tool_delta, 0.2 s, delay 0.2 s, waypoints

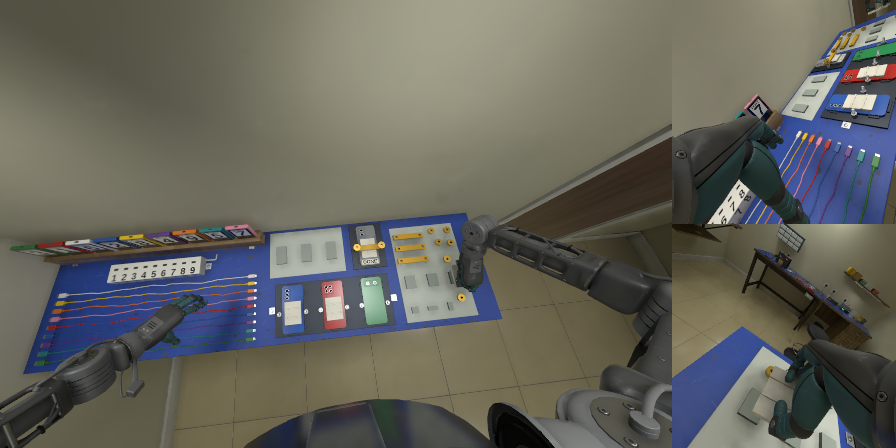R 433 791 114, 0 100 0, 10 0 -99, 17, tips 17 23 107, 17 68 108, 6 44 64, -10 42 56. L -423 708 -27, 0 100 0, -44 0 -90, 96, tips 15 12 123, 21 -106 124, 4 -106 125, -13 -107 122. Base. Head -9 69. Camera 863, 0 93 36, 100 0 0

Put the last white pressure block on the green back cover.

R451512483499500498485t499504498i501494497m500500499r500500499 L500500500 B500501500 E499500
